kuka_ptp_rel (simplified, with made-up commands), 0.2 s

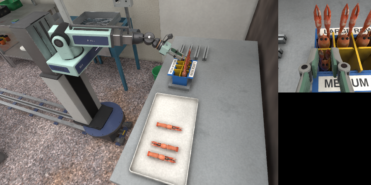R joints -20 80 36 43 -43 -26 50, 749 181 130, 88 0 -47, 0 -100 1, 21. Torso joints 700. Base. Camera 929 -712 799, -35 59 -73, 92 37 -15

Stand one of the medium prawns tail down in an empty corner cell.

GRIP(36.2)
